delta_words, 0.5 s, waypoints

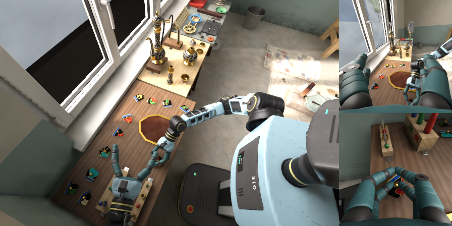R -17 828 190, -44 60 -67, -84 0 55, 0, tips 19 -8 130, 19 6 130, -19 13 132, -19 -11 132. L -83 530 144, 13 7 99, 99 8 -14, 112, tips 19 66 131, 19 -66 131, -19 -66 131, -19 66 131. Base. Camera 869, 5 87 49, 100 -6 0

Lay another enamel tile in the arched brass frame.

R up 18t500502499i500496499m500493498r500507498 L right 0 tipaway 0
